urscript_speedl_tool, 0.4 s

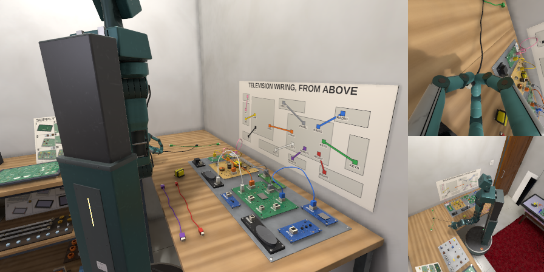R -273 414 1167, 70 64 32, 65 -37 -66, 4, tips 0 -12 151, 5 3 150, -12 7 152. Base. Camera 1294, -1 28 96, 100 5 0

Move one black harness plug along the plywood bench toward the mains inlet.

speedl(in_tool([-0.138, 0.037, 0.036, 0.02, 0.01, -0.04]), a=5)
rq_move(230)
set_thumb([0.000, 0.000, 0.000])
set_index([0.000, 0.000, 0.000])
set_middle([0.000, 0.000, 0.000])
set_base([0.000, 0.000, 0.000])
